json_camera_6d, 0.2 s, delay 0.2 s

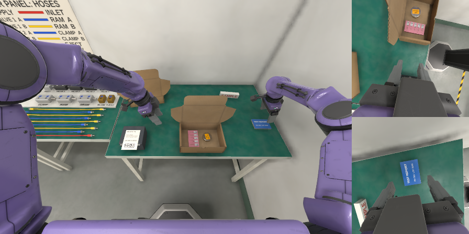R 514 -17 770, 26 60 76, -2 79 -62, 88. L -81 5 635, 38 58 73, -1 79 -62, 42. Base. Head 0 52. Camera 699, 0 -62 -79
{"right": {"position": [0.514, -0.017, 0.770], "rotation": [0.966, -0.148, -0.212, -0.016, 0.786, -0.619], "gripper": 0.088}, "left": {"position": [-0.081, 0.005, 0.635], "rotation": [0.927, -0.228, -0.299, -0.007, 0.785, -0.619], "gripper": 0.042}, "base": [0.000, 0.000, 0.000], "head": [-0.001, 0.906]}

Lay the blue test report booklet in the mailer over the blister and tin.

{"right": {"position": [0.524, 0.023, 0.819], "rotation": [0.966, -0.149, -0.211, -0.014, 0.786, -0.618], "gripper": 0.088}, "left": {"position": [-0.082, 0.005, 0.635], "rotation": [0.927, -0.228, -0.299, -0.007, 0.785, -0.620], "gripper": 0.042}, "base": [0.000, 0.000, 0.000], "head": [-0.002, 0.904]}
